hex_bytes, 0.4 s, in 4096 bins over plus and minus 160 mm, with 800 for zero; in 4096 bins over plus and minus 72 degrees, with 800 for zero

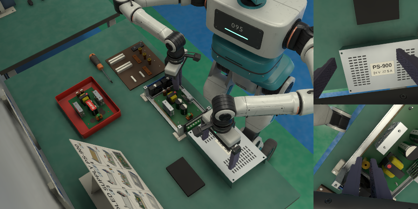R -6 1216 961, 0 100 0, -42 0 -91, 16. L 123 1098 576, 0 100 0, -57 0 82, 128. Base. Camera 1267, -6 81 58, 100 8 0

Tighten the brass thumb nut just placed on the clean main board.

8018048098017FF2ACC1280080080080080080000C800800800
